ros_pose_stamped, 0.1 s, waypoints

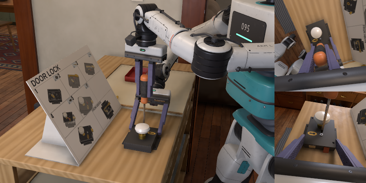R 441 -69 24, 37 73 -57, 89 -45 0, 95. L 454 -48 180, 0 1 -100, 79 -61 -1, 29. Base. Camera 673 896 610, -18 -90 -40, -98 19 2
right_pose: {position: {x: 0.4412, y: -0.0694, z: 0.0237}, orientation: {x: -0.755, y: -0.465, z: -0.394, w: 0.243}}
right_gripper: {position: 0.0949}
left_pose: {position: {x: 0.4540, y: -0.0480, z: 0.1803}, orientation: {x: -0.897, y: -0.443, z: 0.000, w: 0.003}}
left_gripper: {position: 0.0288}
base: {forward: 0.0000, left: 0.0000, turn_left: 0.000}

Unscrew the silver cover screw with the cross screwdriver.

right_pose: {position: {x: 0.4416, y: -0.0695, z: 0.0241}, orientation: {x: -0.756, y: -0.465, z: -0.392, w: 0.243}}
right_gripper: {position: 0.0847}
left_pose: {position: {x: 0.4545, y: -0.0487, z: 0.1806}, orientation: {x: -0.995, y: -0.100, z: -0.001, w: 0.000}}
left_gripper: {position: 0.0014}
